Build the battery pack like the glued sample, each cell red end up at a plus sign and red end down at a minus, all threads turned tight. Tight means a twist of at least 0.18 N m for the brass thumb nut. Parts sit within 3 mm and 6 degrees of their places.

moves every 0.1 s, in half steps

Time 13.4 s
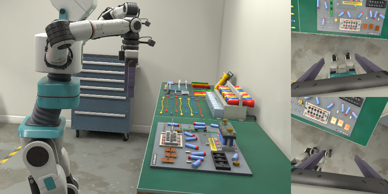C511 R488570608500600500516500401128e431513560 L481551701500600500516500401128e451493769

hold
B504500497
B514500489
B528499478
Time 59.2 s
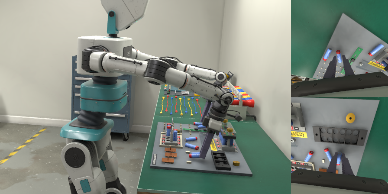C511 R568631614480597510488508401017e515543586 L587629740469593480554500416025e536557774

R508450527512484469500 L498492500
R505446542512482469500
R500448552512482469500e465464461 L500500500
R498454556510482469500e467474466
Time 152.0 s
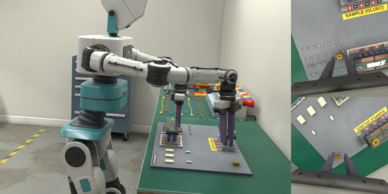C511 R594616612509600497572495569038e517546590 L549628710500600500488500401039e532557783

R550560450481474489500
R532560469483480491500
R517538485489488493500
R506514498
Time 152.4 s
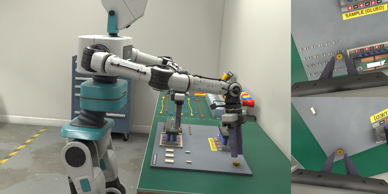C511 R602627604516598488560500580038e519551596 L549628710500600500488500401039e532557783

hold
hold
R500500500 L500526500
L502548500
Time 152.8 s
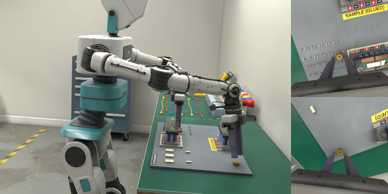C511 R602627604517598487560500580038e518551595 L549630710500600500488500401039e531558783

L500542500
L500524500
hold
L500502500
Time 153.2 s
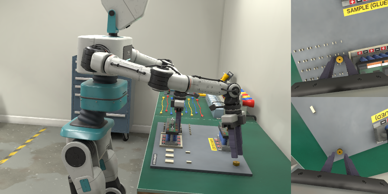C511 R602627604517598487560500580038e518551595 L549636710500600500488500401039e531561783

L500500500500500500461
hold
hold
hold
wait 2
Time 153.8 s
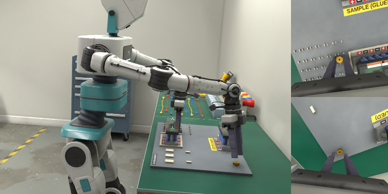C511 R602627604517598487560500580038e518551595 L549636710500600500488500401027e531561783

L500498500
L500484500
L500468498500496500500
L500450498500484500500
